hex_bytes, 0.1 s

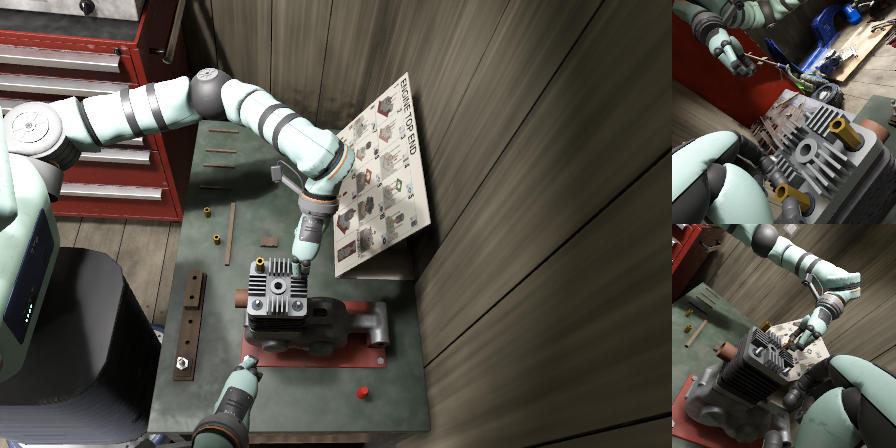R -39 716 145, 7 98 20, 34 -21 91, 14, tips 14 20 91, 14 58 92, 6 36 62. L 36 751 366, -1 100 -5, 11 5 99, 3, tips 15 -28 90, 15 -49 92, 6 -38 53. Base. Camera 1797, 11 85 52, 99 -13 0

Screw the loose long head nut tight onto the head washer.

800800800800800800D368008008008008008008008008007FA7FA8008018089F0FFF7F580F7FE7F37E680D800800800800800800
